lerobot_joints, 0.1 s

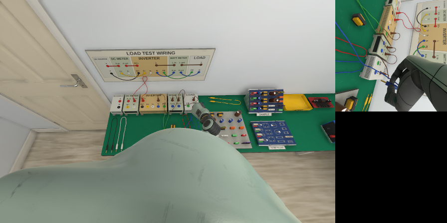R joints 23 -7 110 39 -60 -114, 581 -99 180, 69 -37 -62, 42 90 -7, 0, tips 23 44 128, 25 67 131, 8 54 76, -14 52 67. Torso joints 800. Base. Head 15 61. Camera 93 17 961, 46 12 -88, 26 -97 0
{"j1.pos": 23.2, "j2.pos": -6.9, "j3.pos": 110.2, "j4.pos": 38.9, "j5.pos": -60.1, "j6.pos": -114.5, "grip.pos": 0, "thumb_x.pos": 23.0, "thumb_y.pos": 44.1, "thumb_z.pos": 128.2, "index_x.pos": 24.9, "index_y.pos": 66.6, "index_z.pos": 130.5, "middle_x.pos": 8.3, "middle_y.pos": 54.3, "middle_z.pos": 75.9, "ring_x.pos": -13.6, "ring_y.pos": 52.2, "ring_z.pos": 67.1, "t1.pos": 799.7, "forward.pos": 0.0, "left.pos": 0.0, "turn_left.pos": 0.0, "pan.pos": 15.1, "tilt.pos": 61.4}

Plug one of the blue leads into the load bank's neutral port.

{"j1.pos": 17.1, "j2.pos": -6.4, "j3.pos": 105.8, "j4.pos": 40.8, "j5.pos": -45.3, "j6.pos": -118.1, "grip.pos": 0, "thumb_x.pos": 26.0, "thumb_y.pos": 64.8, "thumb_z.pos": 116.1, "index_x.pos": 29.2, "index_y.pos": 46.5, "index_z.pos": 116.4, "middle_x.pos": 8.4, "middle_y.pos": 53.6, "middle_z.pos": 75.3, "ring_x.pos": -13.6, "ring_y.pos": 51.7, "ring_z.pos": 66.8, "t1.pos": 799.7, "forward.pos": 0.0, "left.pos": 0.0, "turn_left.pos": 0.0, "pan.pos": 15.2, "tilt.pos": 61.4}
